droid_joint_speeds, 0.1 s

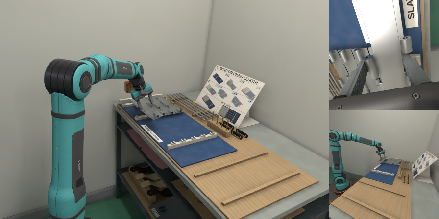R joints -66 2 104 -18 59 -39, 382 591 115, 35 15 -93, -85 -36 -38, 59. Camera 266 -774 705, 14 90 -40, 99 -13 7

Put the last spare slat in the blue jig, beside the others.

[-0.28, 0.26, -0.32, -0.18, 0.05, 0.40, 0.55]
